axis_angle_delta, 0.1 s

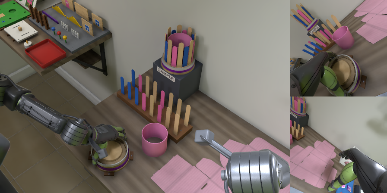R 452 -319 399, 0 0 -100, 100 0 0, 96, tips 15 -12 123, 21 106 124, 4 106 125, -13 107 122, -28 104 102. L 434 152 43, 1 0 -100, -100 -2 -1, 96, tips 16 24 117, 21 -116 119, 4 -116 120, -13 -112 119, -28 -107 101. Base. Camera 72 -393 1015, 48 49 -73, 71 -70 0

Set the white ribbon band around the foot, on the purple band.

right position: 0.0 0.0 0.0; rotation: -0.95 -0.32 0.03 0.1
left position: 0.0 0.0 0.0; rotation: -0.77 -0.63 -0.05 0.2; thumb: -0.3 -0.8 0.2; index: -0.1 1.0 0.4; middle: 0.1 0.6 0.1; ring: 0.1 0.6 0.2; little: 0.0 0.0 0.0
base: 0.0 0.0 0.0
